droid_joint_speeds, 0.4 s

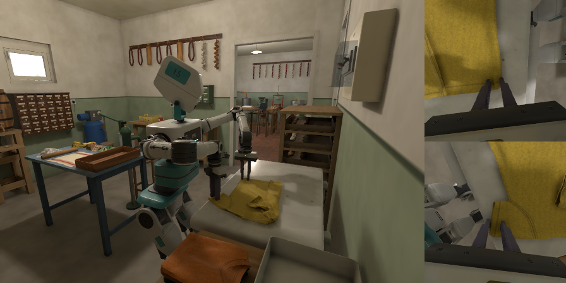R joints 103 36 -104 130 -86 79 38, 312 -111 864, 0 0 -100, 82 -58 0, 30. L joints 114 37 -120 113 -77 70 -22, 409 160 865, 0 0 -100, -100 1 0, 26. Torso joints 303. Base. Camera 640 -1013 1388, -34 91 -24, 94 35 -1

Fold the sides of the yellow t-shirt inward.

[0.00, 0.03, 0.00, -0.03, 0.01, 0.00, -0.06, 0.84, 0.00, 0.00, 0.00, -0.01, -0.01, 0.00, 0.00, 0.86, 0.000, 0.000, 0.000, 0.000]
